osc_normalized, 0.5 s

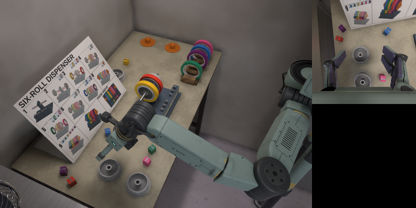R 614 527 129, 47 17 -87, 17 -98 -10, 95. Base. Camera 180 765 864, 45 -49 -74, -74 -67 -1

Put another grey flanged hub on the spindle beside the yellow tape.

[-0.022, 0.145, -0.319, -0.120, -0.132, 0.093, -0.59, 0.000, 0.000, 0.000]
